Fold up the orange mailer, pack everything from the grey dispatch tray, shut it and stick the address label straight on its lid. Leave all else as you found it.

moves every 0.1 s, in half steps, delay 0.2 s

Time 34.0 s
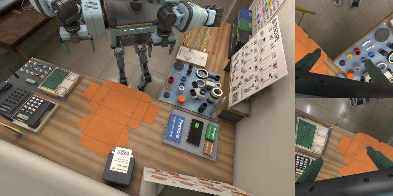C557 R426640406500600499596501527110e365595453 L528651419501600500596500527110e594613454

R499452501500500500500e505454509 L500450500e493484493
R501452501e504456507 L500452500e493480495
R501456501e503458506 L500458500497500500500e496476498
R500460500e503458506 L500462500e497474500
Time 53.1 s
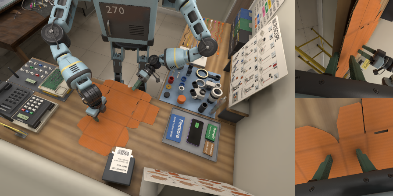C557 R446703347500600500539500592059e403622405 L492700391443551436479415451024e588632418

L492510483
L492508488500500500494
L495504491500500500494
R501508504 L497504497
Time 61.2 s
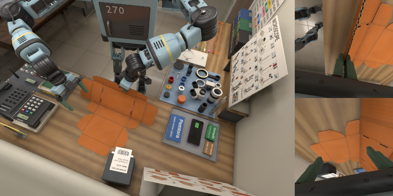C557 R424672352547585476539505592110e357613426 L483672371475596510461499408004e560587393

L513580529526500490500e473560497
R500504500500500500500 L506578516529500487500e459566497
L501564504535500485500e444568497
L497546497539500484500e426568502
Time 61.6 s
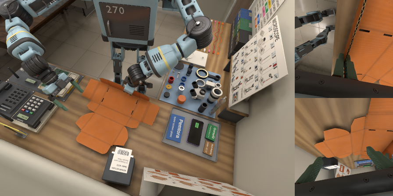C557 R420670351553580471539507592110e353614432 L487688380481595526462517409004e559596393

L496526493539500484500e418558507
L496514493536500483500e413552511
L496508496530500486500e422546512
R500500500 L497504500517500492500e454526509
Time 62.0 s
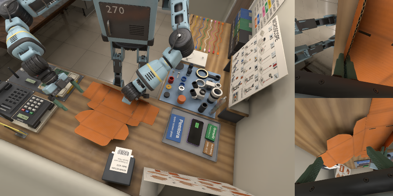C557 R420670351553580471539507592110e353614432 L487697379492585551465546418003e544610393

L500502500501500499500
L504500502481500506500
L507500505470500511500
L507500507465500515500
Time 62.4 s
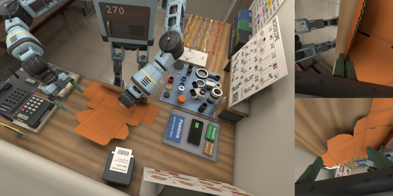C557 R420670351553580471539507592110e353614432 L486697378495581558467553422003e534616395

L508500509458500516500
L508500509451500520500e575444500
L508500509449498522500
L507498510458498519500
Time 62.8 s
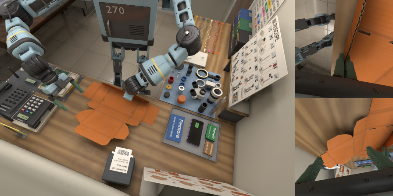C557 R420670351553580471539507592110e353614432 L487697380485594532462524411003e551606393

L502498509477500513500
hold
hold
hold
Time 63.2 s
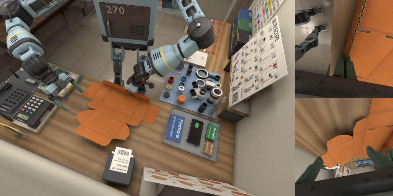C557 R420670351553580471539507592110e353614432 L488696382473596507461496408003e561597393

hold
hold
L499502501
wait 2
R510522478515502489500
R519542456529502479500
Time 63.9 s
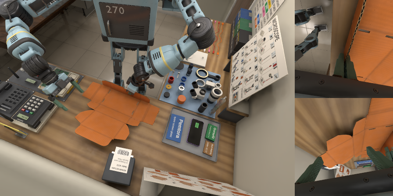C557 R420670351553580471539507592110e353614432 L488696382473596507461496408003e561597393

R529550449532502476500
R535550455528502480500
R544552468518502487500
R552554480509502495500
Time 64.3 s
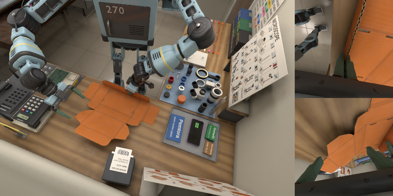C557 R424677343563576484540486591110e364620423 L488696382473596507461496408003e561597393

R550552487
R543542491
R527518491497500500500
R512488495496500501500
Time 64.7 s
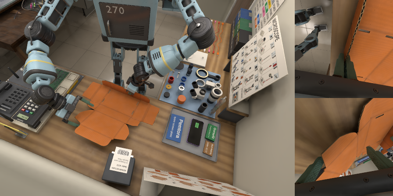C557 R434689338568573491539475589110e381627415 L488696382473596507461496408003e561597393

R504460504491502502500e459478508
R509440522487502501500e431472522
R515432535483502499500e425474533 L500500503
R519434545479500498500e426476540
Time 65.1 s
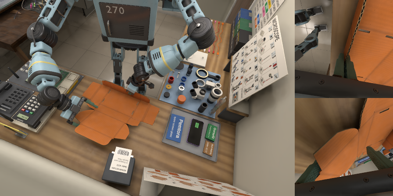C557 R439687337567573488539479589110e380626415 L488696382473596507461496408003e561597393

R523434552475500496500
R525442558478500496500
R527450557480500499478
R529466552484498503500
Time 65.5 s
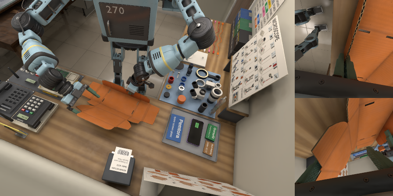C557 R442673347567570476540493591110e364621423 L488696383473596508461496408003e561597393

R527482545491498505460
R526496544497498506470
R521506538501500504463
R514520528506500503500
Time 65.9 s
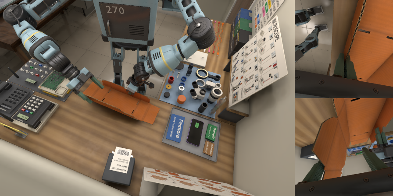C557 R448665358566568467540505591081e357617428 L488696383473596508461496408003e561597393

R506526513507500502469e506502495
R500518497508500500500
R495508486507500499469
R494504487
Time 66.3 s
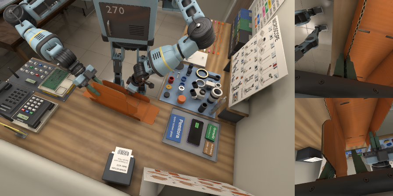C557 R451668364564570469540503591030e357617428 L488696383473596508461496408003e561597393

R496502493501498499500
hold
hold
R500502500
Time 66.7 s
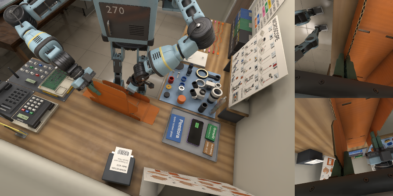C557 R450668361565571471540500592002e358617427 L488696383473596508461496408003e561597393

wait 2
R500506500 L503500500490500504523e513500502
R500508500 L506498500478502509540e532508509
R501510501 L520498498475502512534e554518518
L540496488478500512529e572520529
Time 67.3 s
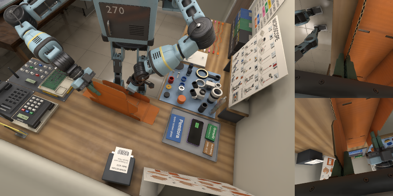C557 R450668361565571472540500592002e358617427 L488696383472596505461493408010e562597393

L567496472494496511500e580510535
L586494455511496512510e583508541
L583494446518498516500e580524546
L568494447516500523500e564544547
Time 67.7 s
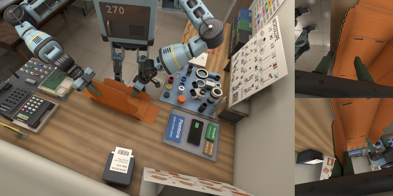C557 R450668361565571471540500592002e358617427 L496696380464593492462478410053e576600399

L537498448516504526500
L500498446513510529495
L462500458510510526500
L442502474507504520500
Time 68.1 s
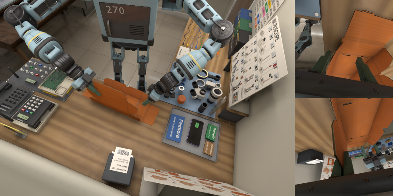C557 R450668361564571471541501591002e358617427 L511695369450587504465484408063e589608408

L428502498502496511500
L427502518497488506506e478498485
L442498520494484503500e489486488
L468496510496480501509
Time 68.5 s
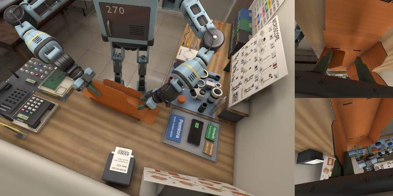C557 R450668361565571471540500592002e358617427 L501695363438578510465484408058e582617406

L509494486496478501500
L549494461496478501513
L569492445497484500500
L565492441501492499522
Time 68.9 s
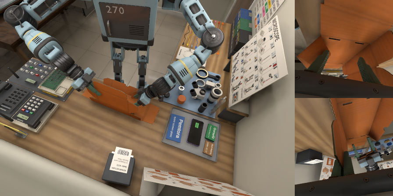C557 R450668361565571472540500592002e358617427 L494694365437577498478480404072e582614405

L543494443509508498500e482510492
L515500448516522497509e441516470
L495506464520532495500e416520460
L486512488522534494500e401520462
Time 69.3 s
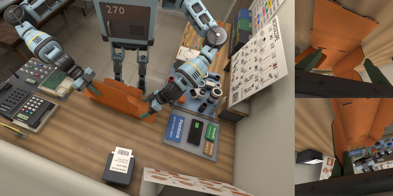C557 R450668361565571472540501592002e358617427 L507693353437578497483482403107e584615407

L488516508520532493500e409516471
L497508527510524496500e469504490
L506510546501512499480e532500509
L503504545496504501500e553494517
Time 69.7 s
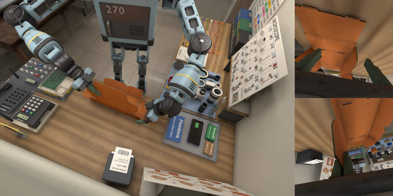C557 R450668361565571472540500592002e358617427 L505694349443579524459498409108e565619399

L485498540494498503467e543492515
L460500536493492504500e526494511
L445502528494488503500e513496505
L442500525e494498497
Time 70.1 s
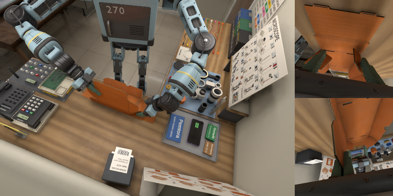C557 R450668361565571472539500592002e358617427 L505696358444579525455496411079e573618402

L446500524499498501506e485502492
L452498519e482500492
L465498512501502501508
L483500505503500500500
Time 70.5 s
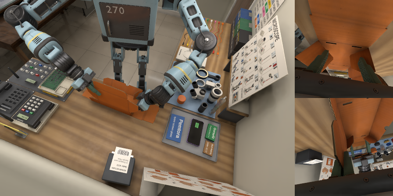C557 R450669361565571472539500592002e358617427 L493696364442579519460493408080e573618402

hold
hold
L507500496500500500497
L536500483
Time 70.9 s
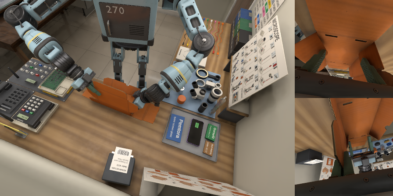C557 R450669361565571472539500592002e358617427 L489696366441579520460494409088e571618401

L567502469501500499503
L581502467503496497500
L581500473503490494503e532488512
L579502474502488493500e531484510
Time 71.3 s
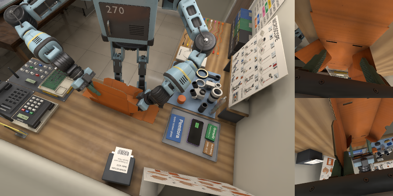C557 R450669361565571472540500592002e358617427 L496696362442579520460494409087e574618402

L572500475503490494500e524490508
L543502485
L513500494
hold
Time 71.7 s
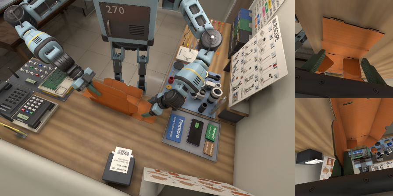C557 R450669361565571472540500592002e358617427 L513696357444581518467498406090e580616405

hold
R499506501 L541504498500484497511
R499502501 L580506495502470496518
R499496499 L587506497503468497500
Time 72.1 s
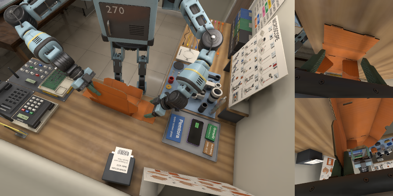C557 R450669361565571472540500592002e358617427 L515696356444581518467498405090e580616405

R494488497499502499500 L562506500501476499500e541490528
R485472492496502493500 L531506502501486499500
R479462489495500488500 L506506500
R485472492495500491500 L490512504
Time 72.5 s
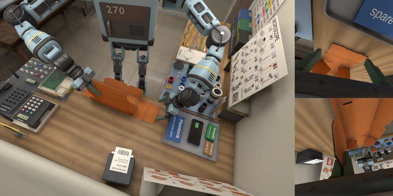C557 R450667361565570472540500592002e358617427 L531697356443582507488500401108e592614412

L483518508
L475518512
L471512513
L471506513
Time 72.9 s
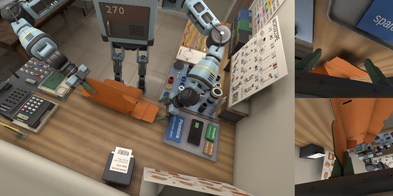C557 R447662360569566470540500591002e355616430 L530699356443582506490500401108e591615412

R500504500 L475502512
R506514497501500501500 L483496508
R514524495501500501500 L487490506
R517528495500500503500 L488486505
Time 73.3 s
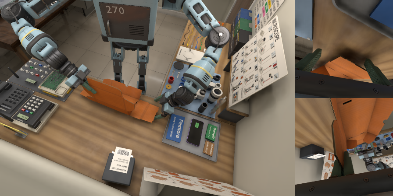C557 R446662360568567470540500592002e355615429 L524701359443582506490500400108e590616411

R516526497500500503500 L487480506499502501500
R510522499501500501500 L482470513492502500500e513474502
R504518499 L478464520482504500500e524466508
R501510499 L475468528470504503500e533468519
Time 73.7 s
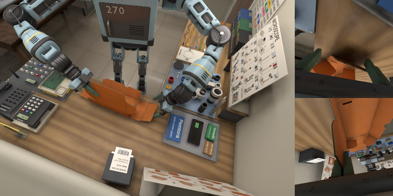C557 R449667359565571472540500592002e358617427 L522698360443582505490499400108e591614411

L476480536464500502500e533472521
R500510500 L480486529469498501500e521468511
R500508500 L488494522476498500500e510472502
R500508500 L491498519480498499500e508486503
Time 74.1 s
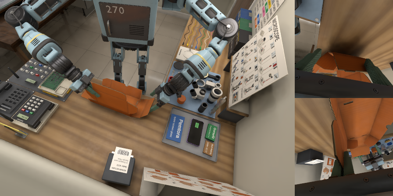C557 R449669359566571473538499592002e359617426 L517691365442581489490479403109e597607415

R500508500 L489500521483498499500e512508513
R500506500 L489498521483498499500
R501506501 L491496517482496498500
R501506501 L489498515476492495500e519562542
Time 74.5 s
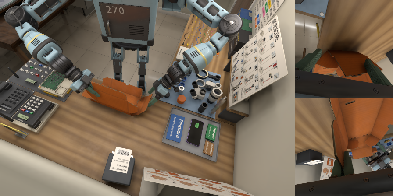C557 R449669359565571473539499592002e359618426 L514690370443578474492464407108e600604416

R501506504 L485498516471490491500e515578549
R501506504 L485498516469490490500e506580548
R501508504 L488496511475490493500e500562538
L494498505486494496500
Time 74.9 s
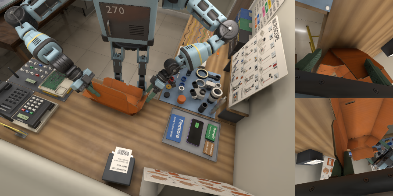C557 R450669360565571472539500592002e359618427 L511689374448574459494449414108e604617425

hold
hold
R501508504 L479500503493490493500
R504508507 L462498502488482487500
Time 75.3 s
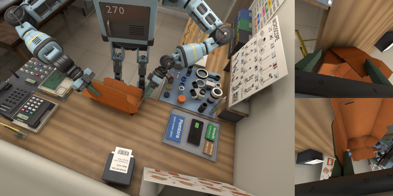C557 R450669360565571472540500592002e358617427 L510689375452571448496439421108e603625430

L458492489493488490500
R501508504 L465490473505498493500
L469490463512504495500
L468488467512508495500
